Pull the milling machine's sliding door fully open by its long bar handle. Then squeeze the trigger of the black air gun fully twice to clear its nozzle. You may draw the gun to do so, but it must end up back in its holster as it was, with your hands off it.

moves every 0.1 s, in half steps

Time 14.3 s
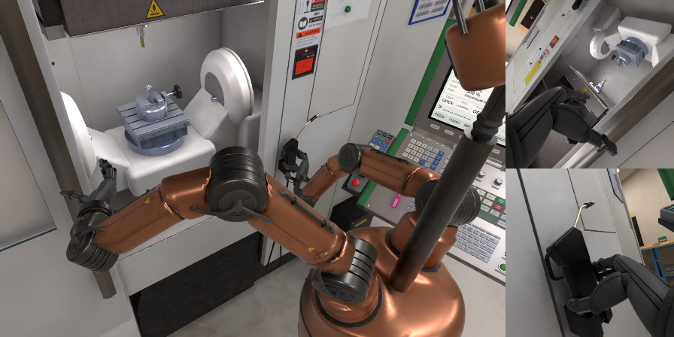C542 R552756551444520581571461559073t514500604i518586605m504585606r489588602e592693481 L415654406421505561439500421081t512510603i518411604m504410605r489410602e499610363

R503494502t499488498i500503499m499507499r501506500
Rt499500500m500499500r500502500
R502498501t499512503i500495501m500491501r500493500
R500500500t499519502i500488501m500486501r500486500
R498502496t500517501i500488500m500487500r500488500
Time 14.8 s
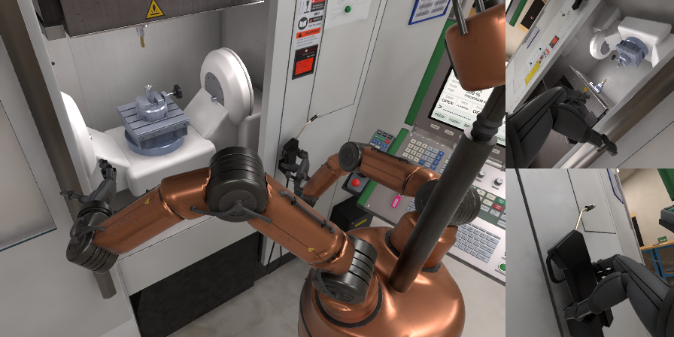C542 R552755552444520581571461559074t513497604i518583606m503584605r490584602e592692481 L415654406421505561439500421081t512510603i518411604m504410605r489410602e499610363

R496506495t500512500i500504499m500488500r500497500
R495508494t500511500m500488500r500502500
R496508492t500506500i500496501m500498500r499497501
R496508492t500521497i500478500m500493499
R498508493t502535490i499470499m500487498r500493501
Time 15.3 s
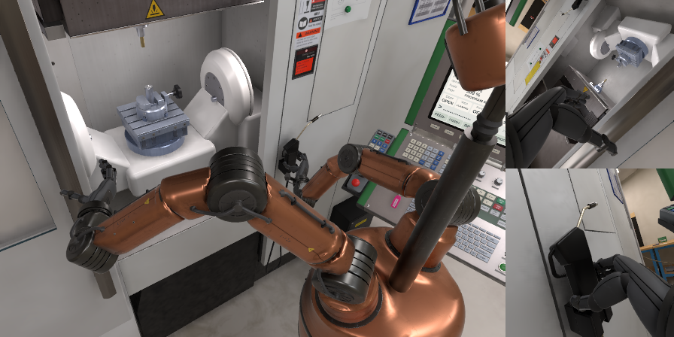C542 R551756551444520581571461558052t514513605i518579606m504576605r489581602e592694481 L415654406421505561439500421081t512510603i518411604m504410605r489410602e499610363

R498510493t502538486i499474497m500484497r500494500
Rt502539483i499473495m499483496r500494500
R502506494i500470495m499482496r500494500
hold
Rt501537483
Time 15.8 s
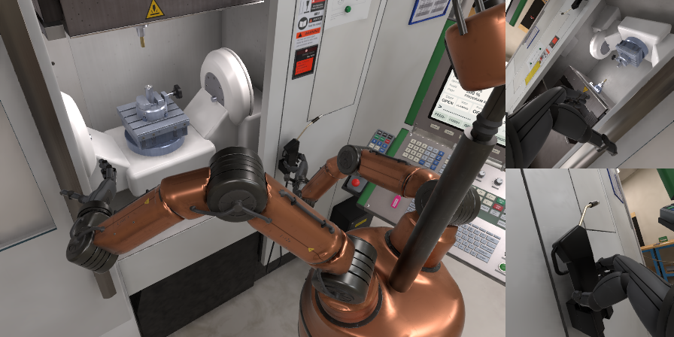C542 R551757550444520580571461559043t515518604i517575605m504571605r489575603e591694480 L415654406421505561439500421081t512510603i518411604m504410605r489410602e499610363

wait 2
R502504497t499520494i500485499m500491498r500497500
R504502498t500499500i500499500m500499500r500499500
R506498499t500498500i500502500m500502500r500502500
R506496502t500497500i500504500m500504500r500505500
R505494504t499487500i500510500m500509500r500509500
